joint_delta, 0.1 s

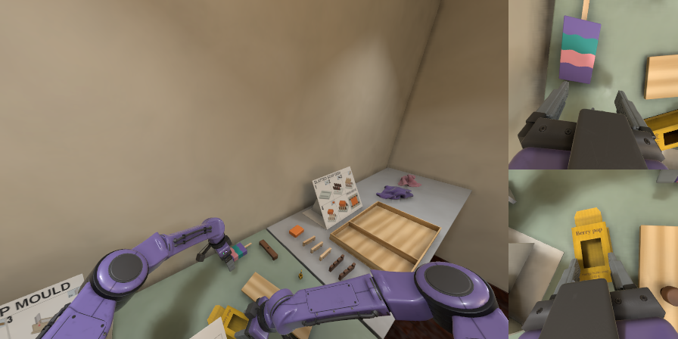R joints 95 25 56 108 -108 -29 37, 447 46 911, 21 54 -81, 93 -36 0, 55. L joints 94 13 48 46 -33 -63 -12, 678 150 917, 14 -16 -98, -77 -64 0, 88. Torso joints 833. Base. Camera 141 3 1585, 92 3 -39, 4 -100 0

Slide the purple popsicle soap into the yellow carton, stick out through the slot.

R497495497495503499498500 L417418542266556398429500 B500500500
